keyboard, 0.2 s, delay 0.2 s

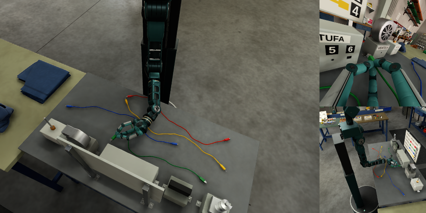R -173 965 447, -91 12 -39, -36 17 92, 0, tips 0 -5 152, 9 5 152, -9 5 152. Base. Camera 1032, 4 83 55, 100 -5 0

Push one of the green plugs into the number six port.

> d7 f7 s8 i4 q3 j2 x1
